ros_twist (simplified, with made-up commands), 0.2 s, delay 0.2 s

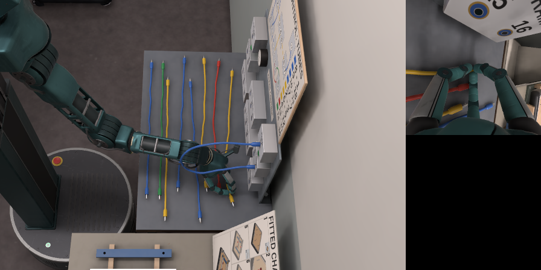R 625 -169 840, 51 -47 -72, -32 -88 35, 5, tips 0 -12 154, 8 4 153, -10 6 153. Base. Camera 426 -769 2428, 7 45 -89, 100 -3 6

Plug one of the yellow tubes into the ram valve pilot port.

twist: {linear: {x: -0.011, y: 0.004, z: 0.013}, angular: {x: 0.00, y: 0.00, z: 0.00}}
gripper: {position: 0.000}
thumb: {thumb_x: 0.000, thumb_y: -0.021, thumb_z: 0.001}
index: {index_x: -0.007, index_y: -0.004, index_z: 0.004}
middle: {middle_x: 0.010, middle_y: -0.008, middle_z: 0.002}
cmd_vel: {linear: {x: 0.000, y: 0.000}, angular: {z: 0.00}}
